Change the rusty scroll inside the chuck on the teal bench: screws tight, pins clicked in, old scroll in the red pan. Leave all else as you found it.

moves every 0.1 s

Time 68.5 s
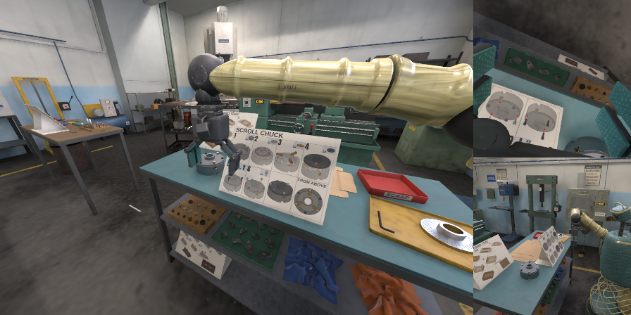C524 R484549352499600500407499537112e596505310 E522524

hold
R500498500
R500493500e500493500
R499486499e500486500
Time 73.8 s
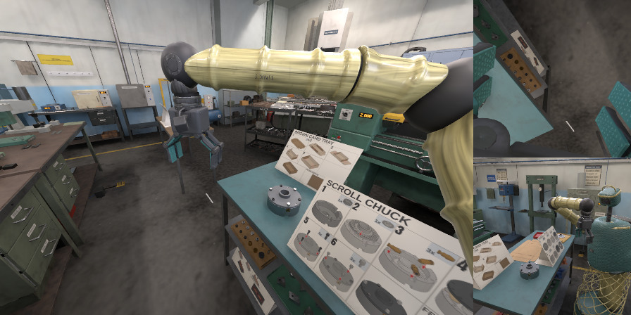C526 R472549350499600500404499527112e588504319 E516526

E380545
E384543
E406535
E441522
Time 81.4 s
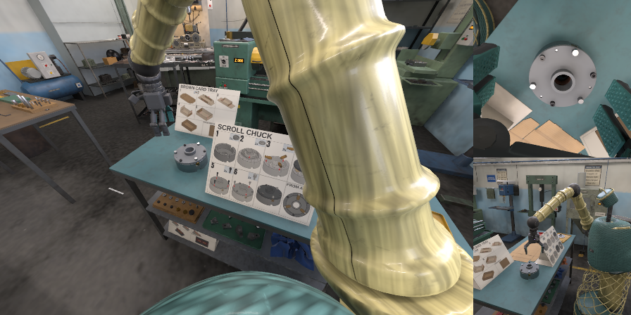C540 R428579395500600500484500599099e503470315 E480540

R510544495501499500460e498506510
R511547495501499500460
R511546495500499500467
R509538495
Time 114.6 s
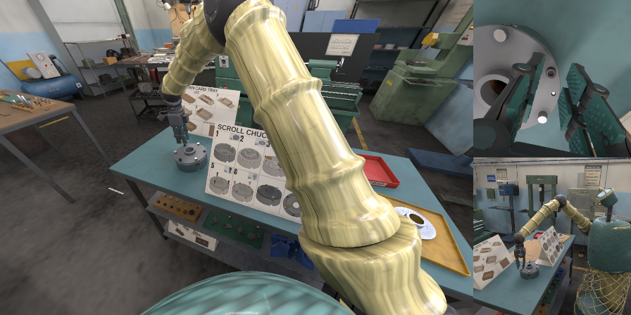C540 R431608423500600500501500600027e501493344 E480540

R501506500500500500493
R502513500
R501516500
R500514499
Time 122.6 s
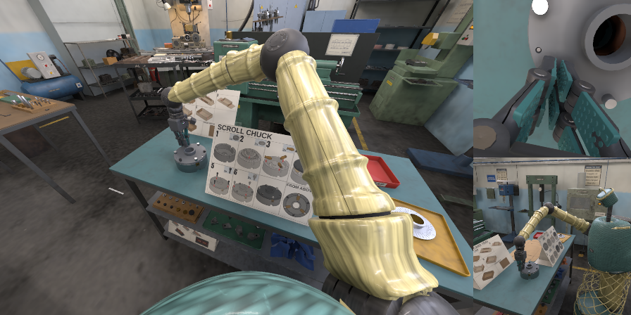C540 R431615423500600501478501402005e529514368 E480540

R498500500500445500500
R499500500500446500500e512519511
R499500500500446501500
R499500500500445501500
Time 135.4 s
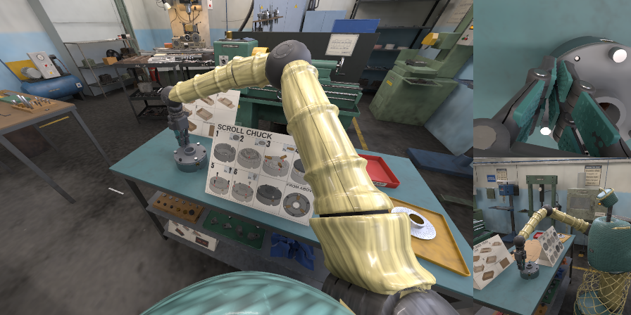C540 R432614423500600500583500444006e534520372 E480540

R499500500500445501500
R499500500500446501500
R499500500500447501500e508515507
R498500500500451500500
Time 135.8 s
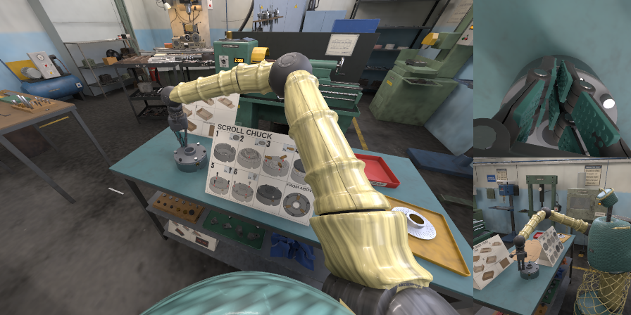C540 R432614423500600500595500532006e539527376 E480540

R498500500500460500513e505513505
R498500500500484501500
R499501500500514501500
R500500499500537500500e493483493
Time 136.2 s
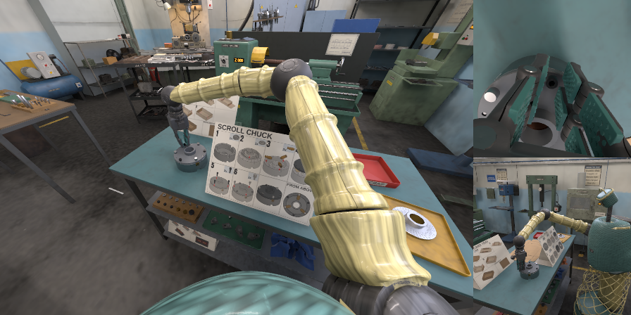C540 R431614423500600500585500553019e539529376 E480540

R500499498500549500500
R499499499500553500500
R500500499500554500500
R500499500500555500500e490484491
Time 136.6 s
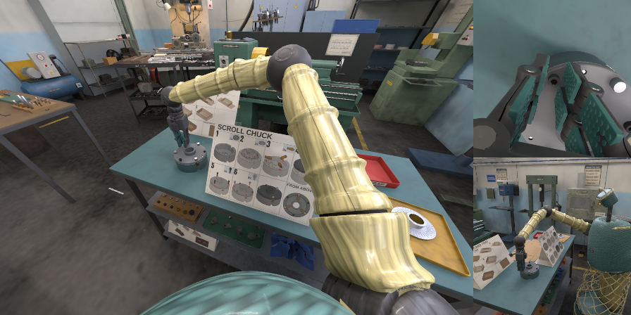C540 R431614423500600501598500479019e535521372 E480540

R500499499500554500500
R500500500499554500500
R500500500500555500500e488484490
R499499500500557500500
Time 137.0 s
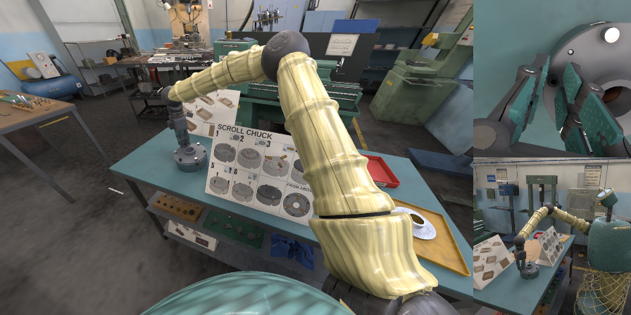C540 R431614423500600500561500421019e530514368 E480540

R500499499500557500500
R500499500500556500500
R500500499500558500500e482484485
R500500499500559500500
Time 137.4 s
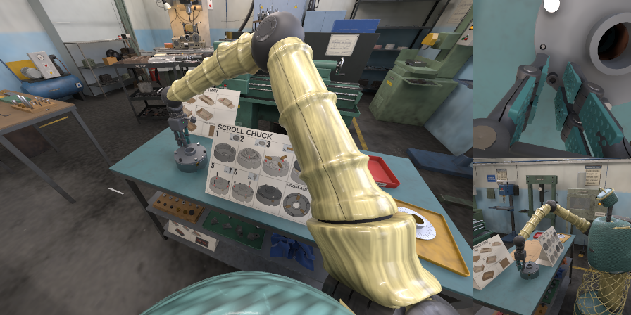C540 R431614423500600500469500405019e523506362 E480540

R501499500500559500500
R500499500500559500500
R499499500500560500500e475487482
R500500500500560500500
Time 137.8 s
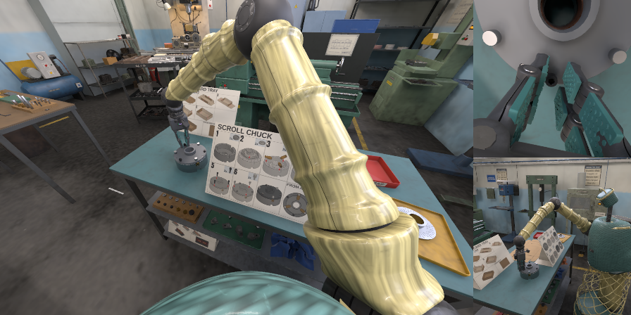C540 R431614423500600500407500464019e512500354 E480540

R501500500500560500500
R500500499500559499500
R499499500500560499500e471494479
R500500500500560500500
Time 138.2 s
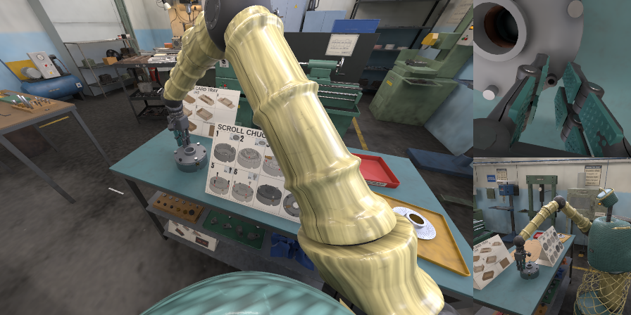C540 R431614423500600500414500551019e500496345 E480540

R501500500500559500500
R501499500500558500500
R499499500500550500500e476500483
R500500500500540500500e486500490
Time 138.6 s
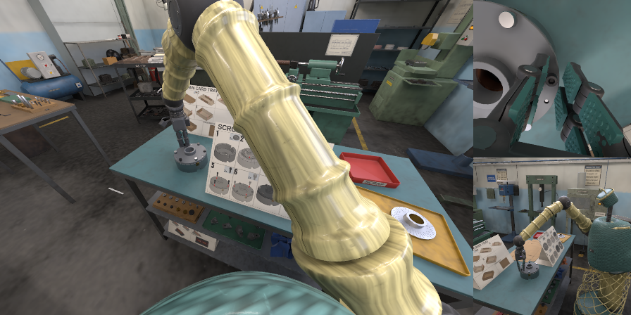C540 R431614423500600500480500598019e488495336 E480540

R501500500500523500500
R501500500500508500500
hold
hold
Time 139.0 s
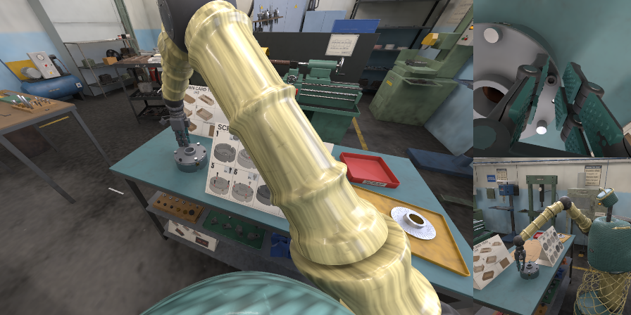C540 R431614423500600500500500600019e486495335 E480540

R500500500500500500481
hold
hold
hold
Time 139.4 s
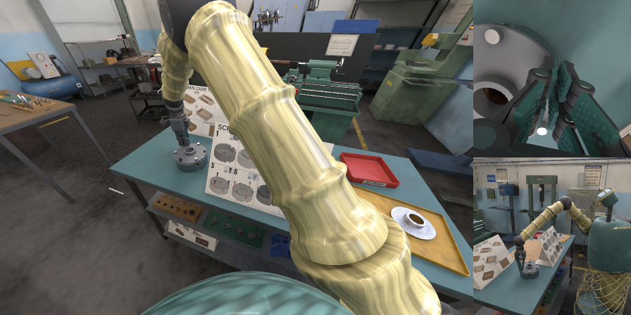C540 R431614423500600500501500600004e486495335 E480540

R500499501501498500500
R500499500501486500500
R500499500500472500500
R500500501500457500500e525500518
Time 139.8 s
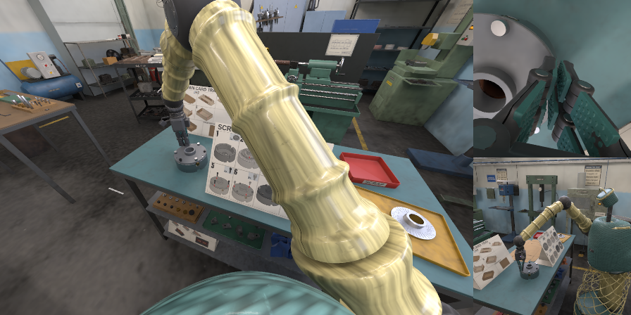C540 R431614423500600501486499599004e489495337 E480540

R500500500500446500500
R500500500500441500500
R500500500499440500500
R500500500499440500500e534509525
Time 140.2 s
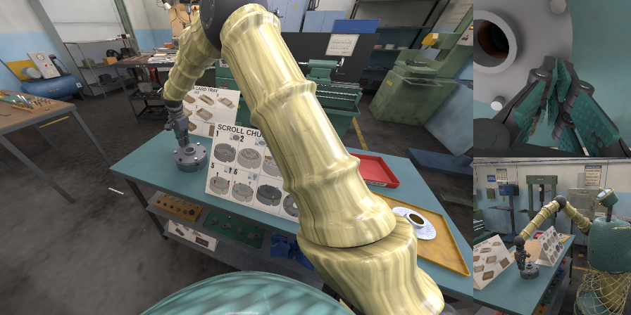C540 R431614423501600501414500550004e501496345 E480540

R499500500499440501500
R499500500499440501500
R499500500500440501500
R499500500500441501500e528514521
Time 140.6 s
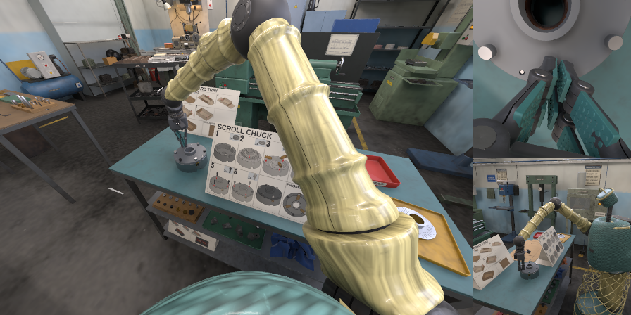C540 R431614423501600501407501464004e513500355 E480540

R499500500500440501500
R499500500500442500500
R499500500500443500500e523519519
R499500500499443500500
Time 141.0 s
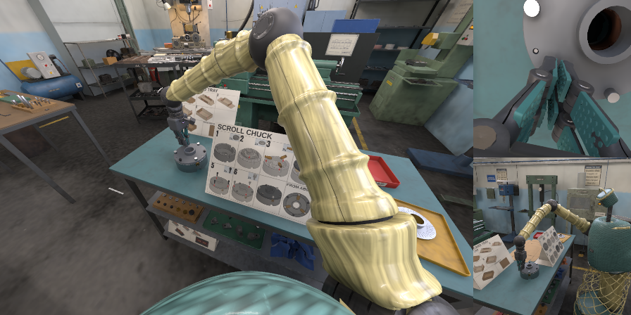C540 R432614423501600501468501405004e523507363 E480540

R499500500499443501500
R499500500500444501500
R498500500500444501500e517520514
R498500500500443501500
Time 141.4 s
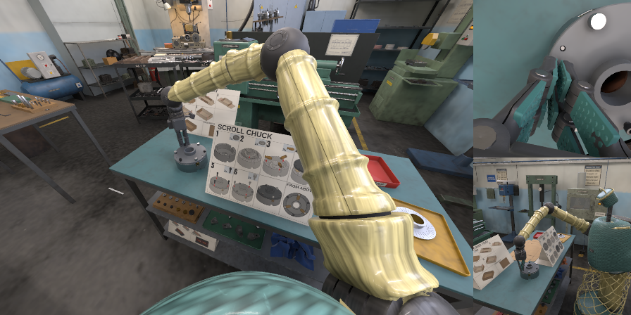C540 R432614423501600501550500413004e531515369 E480540

R499501500500444501500
R498501500500446500500e513518510
R498501500500446500500
R498501500500446501500
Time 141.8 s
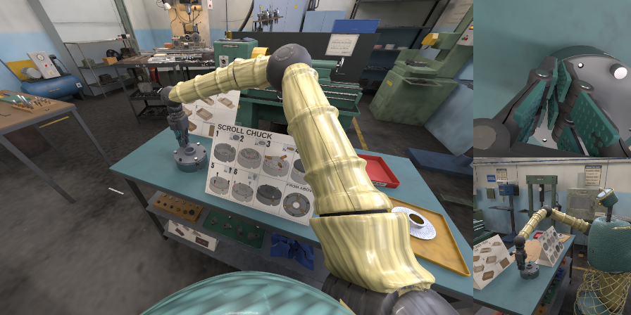C540 R432614423501600501595499468004e536522373 E480540

R498501500500446501500e510518509
R498501500500447500500
R498501500500453500500
R498501500500463501500e505512505
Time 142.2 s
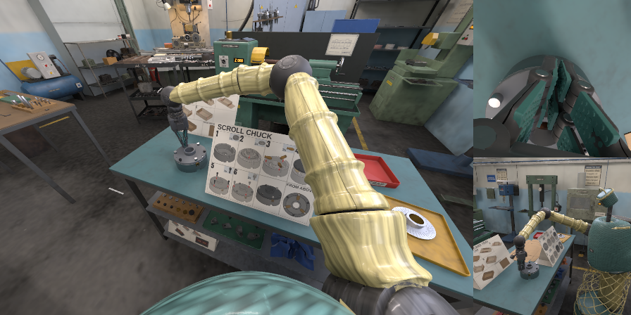C540 R431614423500600501585499552004e539528376 E480540

R498501500500479501500
hold
hold
R498500500
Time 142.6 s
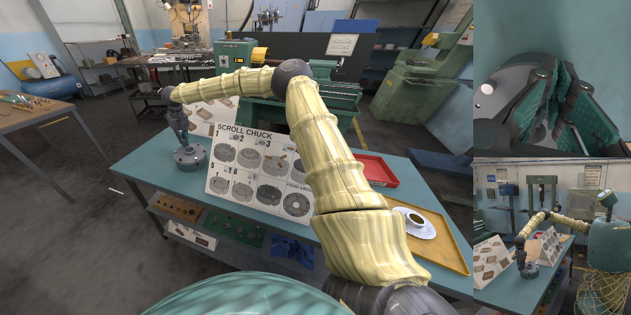C540 R432614423500600501574500567004e540530377 E480540

R499499500
hold
R498499500
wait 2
R500500500500500500500
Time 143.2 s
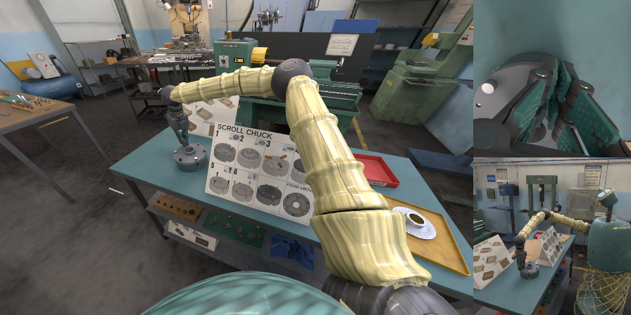C540 R432613423500600500574500567004e540530377 E480540

hold
hold
hold
hold
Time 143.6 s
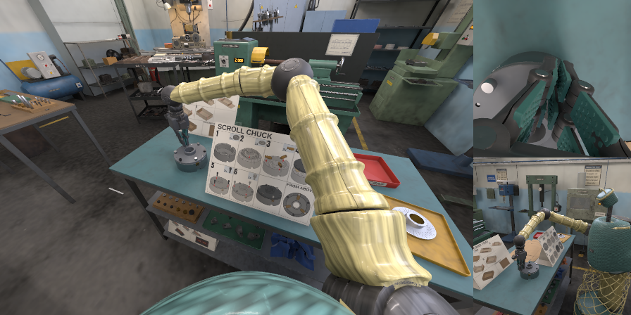C540 R432613423500600501574500567004e540530377 E480540

hold
hold
hold
R499500500500500500518
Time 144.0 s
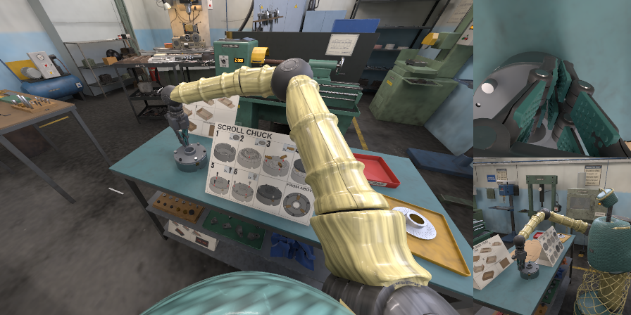C540 R432613423500600500574500567004e540530377 E480540

hold
hold
R500500499
hold
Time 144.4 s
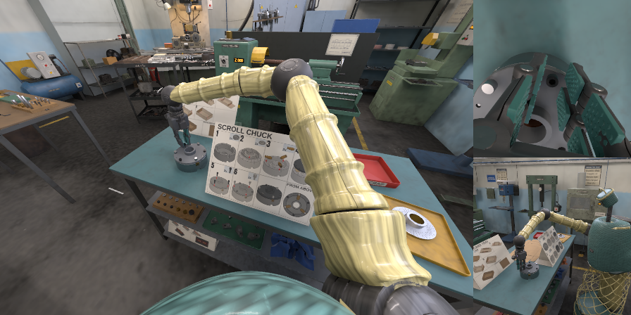C540 R432614423500600500574500567024e540530377 E480540

hold
R500494499500514500500
R500489499500528500500
R503486497500540500503e500483493
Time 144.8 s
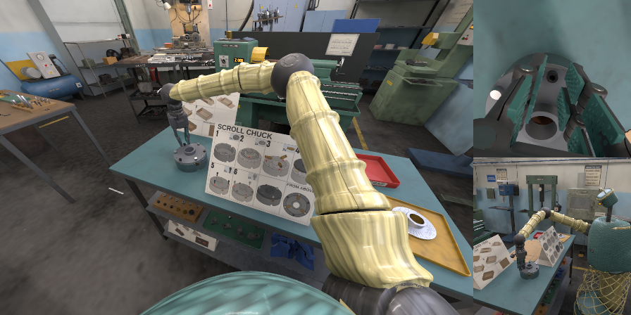C540 R432611423500600500589500545024e539527376 E480540

R507487496500548500500e503481492
R514489495500552500500e508477490
R518490492500552500500e511474488
R522493489500553500500e514473487
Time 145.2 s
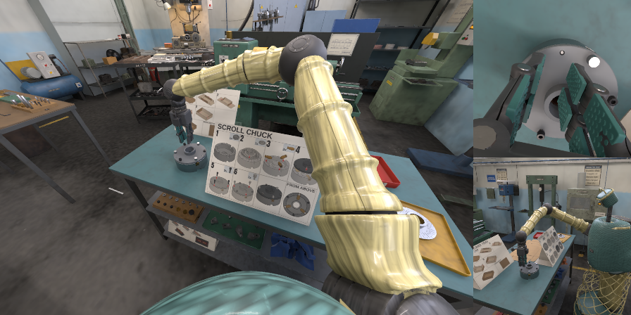C540 R438606420500600501595501470027e543517371 E480540

R524497489499553500500e514474487
R524500489499552500500e512474486
R524502489499552500500e510474485
R524502489499553500500e508474484
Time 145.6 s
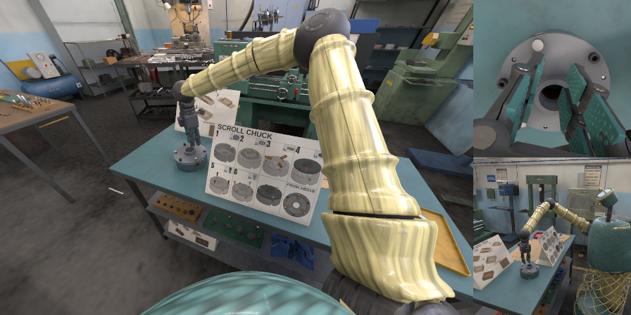C540 R449607415499600500546501411027e548506365 E480540

R523502490500553500500e504474482
R520503491500552499500e499475482
R517503492499551499500e494477482
R514502493499543500500e493480483
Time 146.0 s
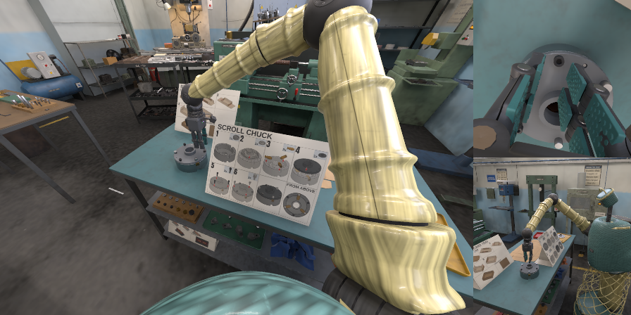C540 R457608412500600500472500404027e548495358 E480540

R512501494500534500500e494484486
R507500497500520500500
hold
hold
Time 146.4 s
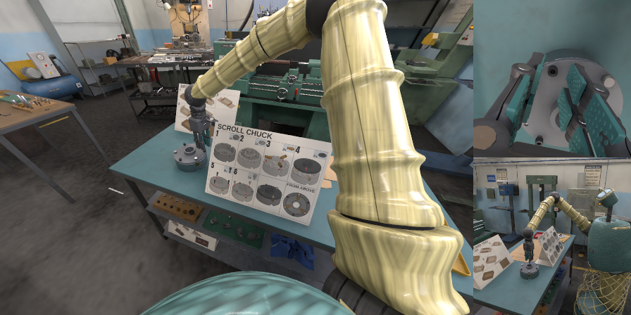C540 R460608410499600500449500414027e547490354 E480540

hold
hold
hold
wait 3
R500505499500500500493
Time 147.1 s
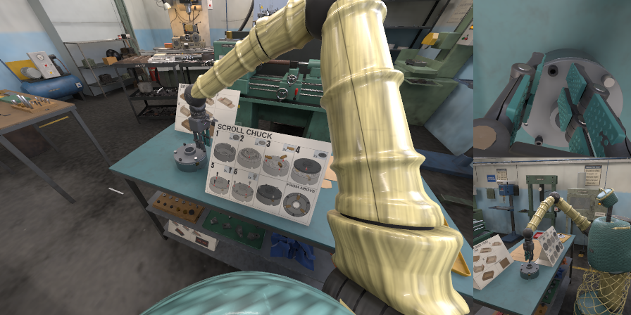C540 R459608410500600500449500414027e547490354 E480540

R499512499
R499516500
R500514500
R500508499
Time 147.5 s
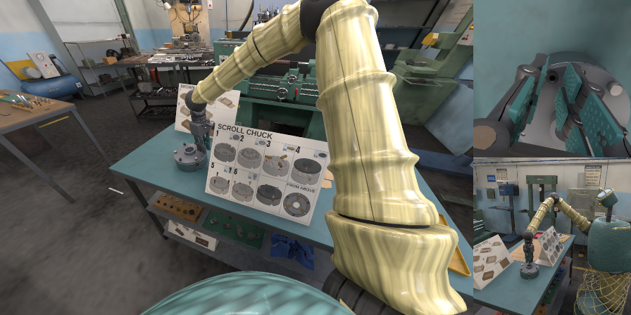C540 R459614410500600500449500414020e545492355 E480540

R500502499500498500487
R500500500500487500500
R500500500500473500500
R499500500500460500500e519516513
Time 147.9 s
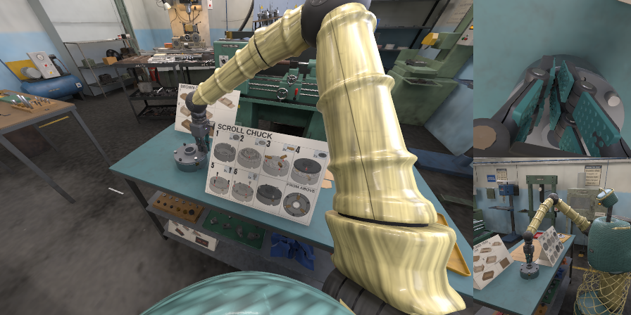C540 R459615410500600500468500405008e548494357 E480540

R499499500500451500500
R499499500500447500497e522522516
R499499500501446501500
R499499500500447501500
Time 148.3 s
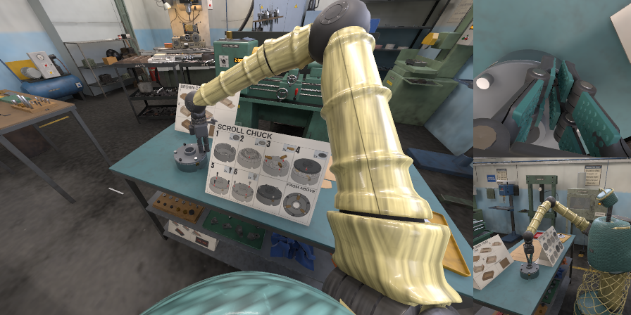C540 R459615410500600500542500409007e556503364 E480540

R499499500500447501500e518523513
R499499500500446500500
R499499500500446501500e515522511
R499499500500447501500
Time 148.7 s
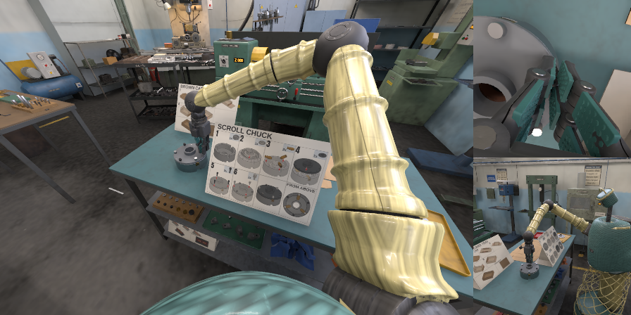C540 R459615410501600500591499458007e563512368 E480540

R499499500500447501500e513521510
R499499500500447500500
R499499501500448501500e510519508
R499499501500456501500
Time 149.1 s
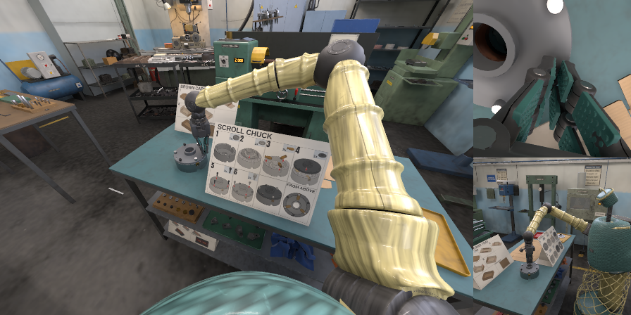C540 R460615410500600500590500544007e567520372 E480540

R499499501501468501512
R499500501501494500500e502503501
R498500500500520500500
R499500499500539500500
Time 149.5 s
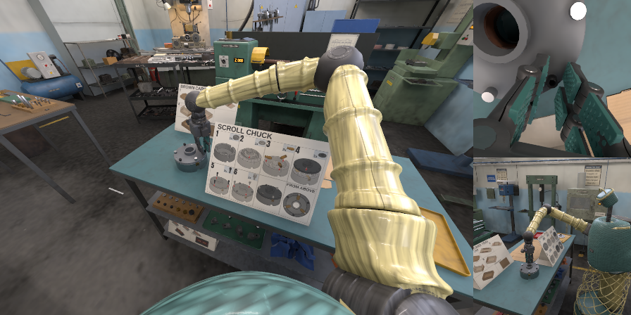C540 R459615410500600501580499560019e568522373 E480540

R500499499500549501500e493484493
R500499499500552500500
R500500500500553500500e490483493
R500500500500554500500
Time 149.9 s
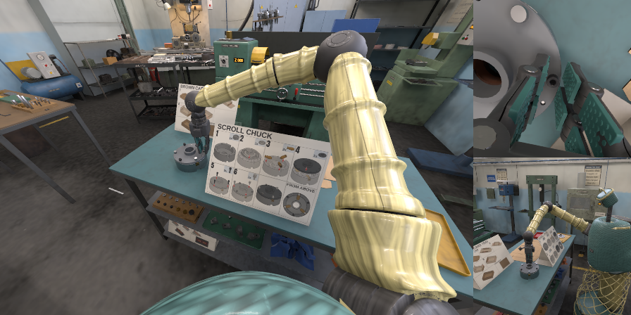C540 R459615410500600500600500492019e564514370 E480540

R500499499500553500500
R500499499500553500500e487481490
R499499500500554500500
R500500500500554500500
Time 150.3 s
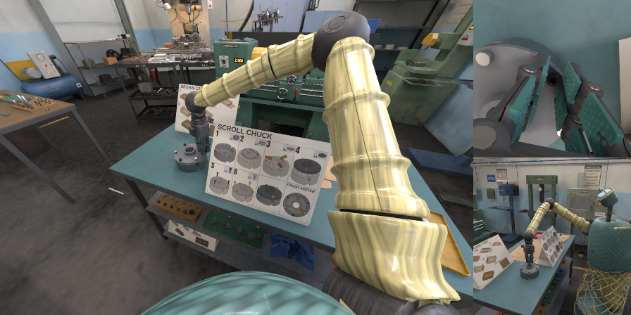C540 R459615410500600500555500417019e558506365 E480540

R500499500500553500500e483480487
R500499499500553500500
R500500500500552500500
R499499500500545500500
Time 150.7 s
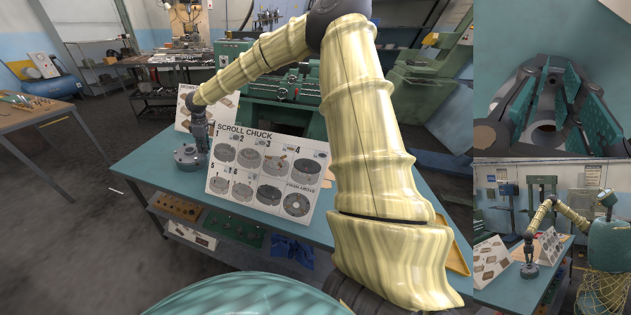C540 R459615410500600500479500402019e549496359 E480540

R499499500500531500488e488490491
R501500500500506500500
R501501501500480500500
R499500500500460500500
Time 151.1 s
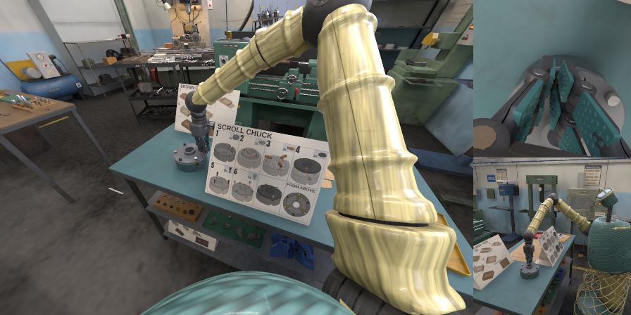C540 R459615410500600500461500408008e548495358 E480540

R499500500500450500500e522521516
R499500500500446500500
R499500500500445501500
R499500500500446501500e520523514
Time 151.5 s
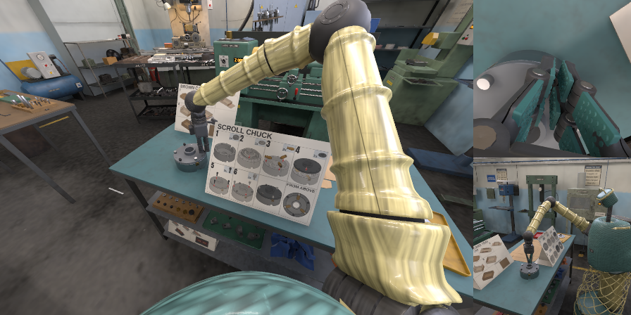C540 R459615410500600500541500409007e556503364 E480540

R499500500500446501500
R499500500500445501500e517523513
R498500500500445500500
R498500500500445500500e513523511
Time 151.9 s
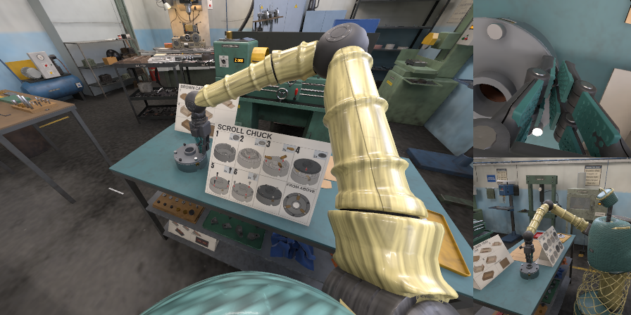C540 R459615410501600500594499466007e563512369 E480540

R498500500500446501500
R499500500500445501500
R499500500500447501500e511519508
R499500500500455501500
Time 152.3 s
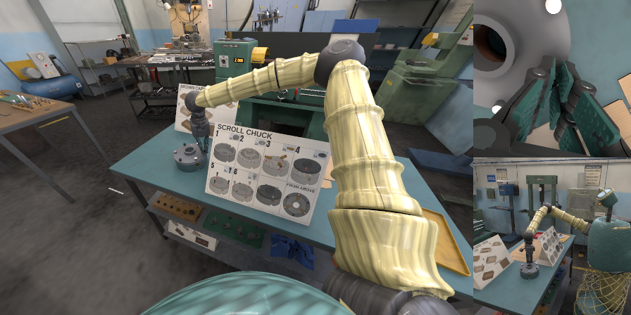C540 R460615410501600500590499543007e568520372 E480540

R499500500500467501512
R498500500500492500500
R499500500500519500500e498497499
R500499500500539500500
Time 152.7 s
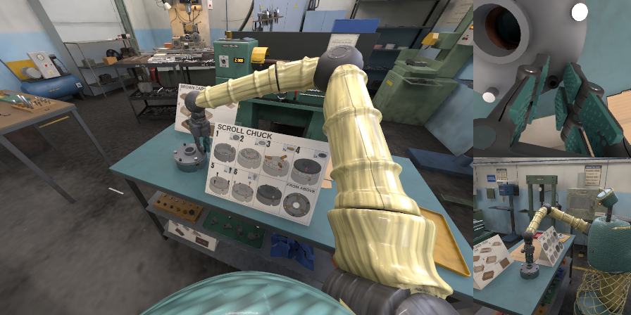C540 R459615410500600500584500555019e568522373 E480540

R500499500500549501500e494486494
R499499500500552500500
R500500499500553500500e490482492
R500499499500553500500
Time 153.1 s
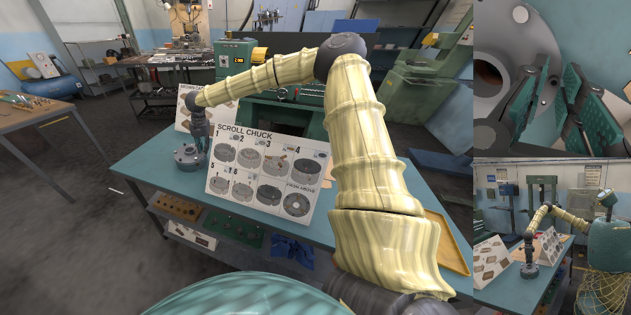C540 R459615410500600500598500483019e565515370 E480540

R500499499500554500500e488481491
R500499500500554500500
R499500500500554500500
R499500499500553500500e484480488
